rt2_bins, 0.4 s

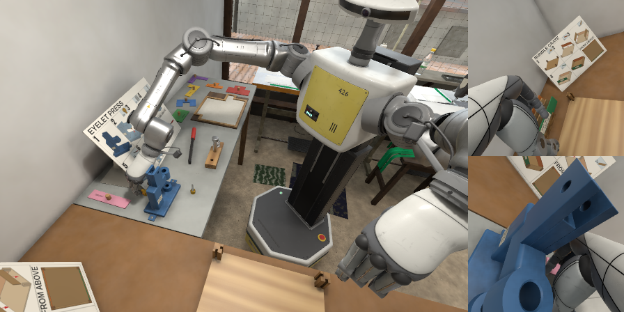R 769 -194 46, 6 -15 -99, 91 41 -1, 22, tips 14 25 134, 17 79 136, 7 47 80, -11 44 71. L 547 392 388, 0 0 -100, -100 0 0, 22, tips 14 -24 134, 16 -78 135, 7 -47 80, -11 -43 72. Base. Camera 786 388 712, -42 -59 -69, -85 52 7

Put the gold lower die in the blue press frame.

0 128 128 125 128 128 128 202 128 128 128 128 128 128 128 128 128 128 128 128 128 128 128 128 128 128 200 128 128 128 128 128 128 128 128 128 128 128 128 128 128 128
